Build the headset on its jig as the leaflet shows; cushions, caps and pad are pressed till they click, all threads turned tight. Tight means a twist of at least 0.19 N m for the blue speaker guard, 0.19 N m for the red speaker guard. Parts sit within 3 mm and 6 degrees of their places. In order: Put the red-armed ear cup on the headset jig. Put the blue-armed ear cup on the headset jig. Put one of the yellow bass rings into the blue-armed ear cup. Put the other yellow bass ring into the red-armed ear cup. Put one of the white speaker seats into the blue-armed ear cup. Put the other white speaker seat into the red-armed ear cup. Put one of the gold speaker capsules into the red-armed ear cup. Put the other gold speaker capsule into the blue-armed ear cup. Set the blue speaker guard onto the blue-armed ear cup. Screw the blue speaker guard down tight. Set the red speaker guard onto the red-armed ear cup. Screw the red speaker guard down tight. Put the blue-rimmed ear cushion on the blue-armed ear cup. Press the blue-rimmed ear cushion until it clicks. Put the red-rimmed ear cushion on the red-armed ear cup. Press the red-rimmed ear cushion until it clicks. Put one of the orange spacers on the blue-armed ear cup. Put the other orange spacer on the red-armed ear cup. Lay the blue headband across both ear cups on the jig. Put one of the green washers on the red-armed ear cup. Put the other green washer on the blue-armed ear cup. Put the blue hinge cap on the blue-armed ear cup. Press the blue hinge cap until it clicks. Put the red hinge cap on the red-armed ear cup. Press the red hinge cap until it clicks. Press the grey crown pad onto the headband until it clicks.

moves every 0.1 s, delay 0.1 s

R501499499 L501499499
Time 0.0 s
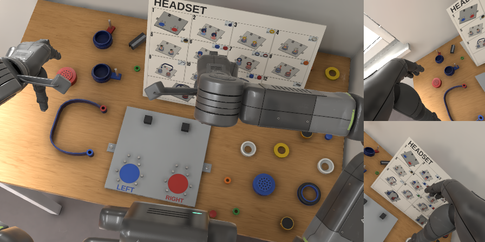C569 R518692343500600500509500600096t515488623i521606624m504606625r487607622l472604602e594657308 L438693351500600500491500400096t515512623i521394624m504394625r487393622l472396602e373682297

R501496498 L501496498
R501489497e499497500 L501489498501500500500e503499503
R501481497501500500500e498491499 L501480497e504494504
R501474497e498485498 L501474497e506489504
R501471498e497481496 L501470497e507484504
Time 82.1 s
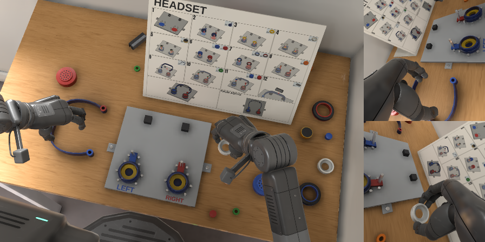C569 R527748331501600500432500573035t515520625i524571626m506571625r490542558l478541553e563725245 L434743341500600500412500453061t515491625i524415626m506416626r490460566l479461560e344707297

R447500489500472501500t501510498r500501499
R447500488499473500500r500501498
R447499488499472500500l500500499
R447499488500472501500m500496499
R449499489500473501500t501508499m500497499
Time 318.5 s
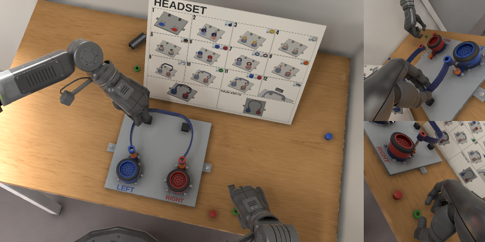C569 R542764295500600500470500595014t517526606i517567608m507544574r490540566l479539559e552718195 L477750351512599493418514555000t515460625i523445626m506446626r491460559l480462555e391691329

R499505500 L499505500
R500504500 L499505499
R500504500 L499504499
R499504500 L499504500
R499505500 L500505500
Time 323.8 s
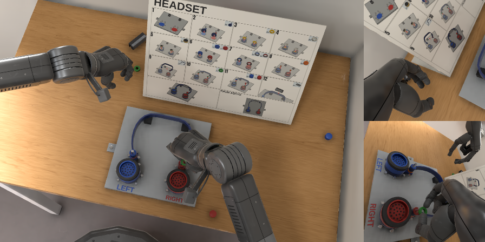C569 R507751324501600499425501566005t518532606i518560607m507545565r490541558l478541553e552725241 L465748380500600500435500424026t515474624i523433626m506432625r490460566l478461559e380677332

R496499502 L513499531500477500500
L517502534500486500500
L519506532501493500500
R500499499 L515511525501498500500
L508516514e526508497
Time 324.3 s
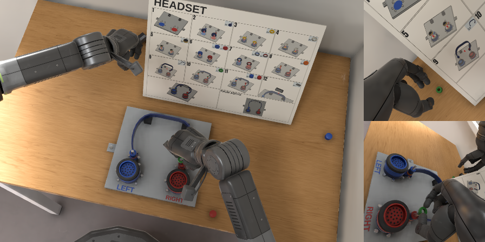C569 R507751325500600500424500565005t518532606i518560607m507545565r490541558l478541553e552726242 L474752397500600500454500411026t515474624i523433626m506432625r490460566l478461559e398681332

L503517506
L500514502
L499508500
Rt499503499i501496499r500501499 L499503499
hold
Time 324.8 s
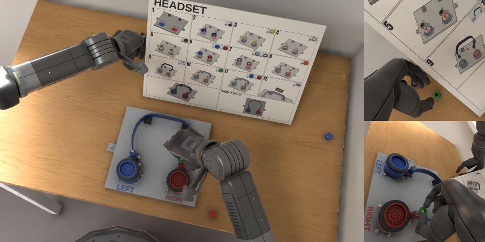C569 R507751324500600500424500565005t518532606i519560608m507545565r490542557l478541552e552725242 L474757398500600500454500411026t515474624i523433626m506432625r490460566l478461559e403684331

hold
hold
hold
hold
Lt500501500i500498500m500501500
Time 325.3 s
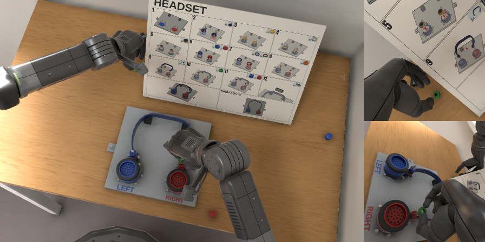C569 R507751324500600500424500565005t517532607i519559608m507545565r490542557l478541552e552725242 L474757398500600500454500411026t515474624i523433626m506432625r490460566l478461559e403684331

Lt500509502i499489502m499508496
Lt500523502i496475502m499521477
Lt500532500i495468499m500523461
Lt500530497i494474496m501514458
Li495486496m501503473
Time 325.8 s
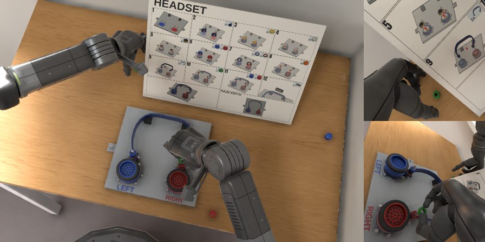C569 R507751324500600500424500565005t517532607i519559608m507545565r490542557l478541552e552725242 L474757398500600500454500411061t515504625i518400626m506457587r490460566l478461559e403684331

Lm500500487
hold
hold
L499500499t501495501i500505501
L499503499t500489501i500511501
L500504499t500487501i500512501
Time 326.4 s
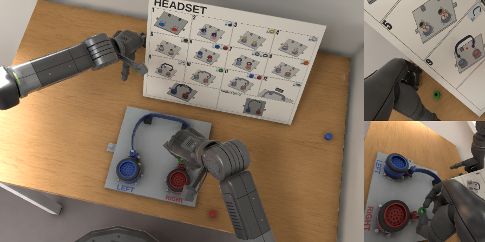C569 R507751324500600500424500565005t517532607i519559608m507545565r490542557l478541552e552725242 L474757398500600500454500411067t515509624i515398625m506457574r490460566l478461559e403685331

L500505499t500488499i500513495
Rt501504498i500496498 L500504500t500489493i500513487
L499505500t501487485i501513483
L499504499t501489484i501510487
L499505499t501491488i501510494
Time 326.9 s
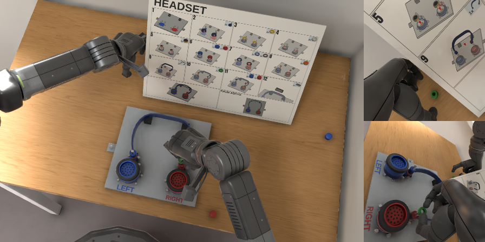C569 R507751324500600500424500565005t517532607i518559608m507545565r490542557l478541552e552725242 L475760398500600500454500411034t516488614i516421611m506457574r490460566l478461559e404686330

L499505499t501489495i501509499
L499505499i501505500
L499504499t500496500i500503500
L499504499i500501500
L499504499
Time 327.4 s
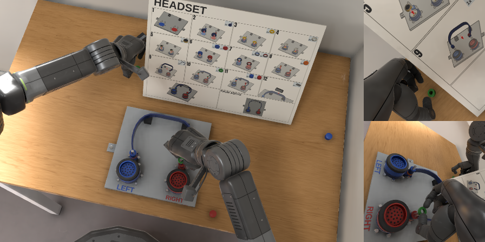C569 R507751324500600500424500565005t518532607i518559608m507545565r490542557l478541552e552725242 L475763398500600500454500411018t517476607i517431608m506457574r490460566l478461559e405688329

L499504500t500499500
R500500499 L499505500t500499499i500503499m500500499r500500499
R501502499 L499505499t500498500i500501500m501500500r499500500
R501504499 L499505499
R500504499 L499504500m500500501r500500501
